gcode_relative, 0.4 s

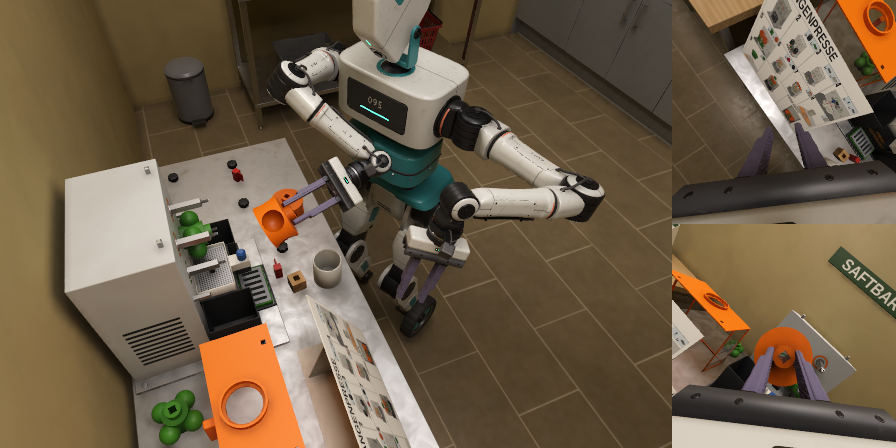R 510 53 379, 97 -21 -9, -12 -83 55, 38. L 451 376 299, 34 -5 -94, 59 -77 25, 40. Base. Camera 987 642 1190, -48 -45 -75, -68 73 0

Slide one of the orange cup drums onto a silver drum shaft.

T1 G91 G1 X46.0 Y-30.6 Z-10.9 A-7.4 B-6.4 C-0.5 S27.6
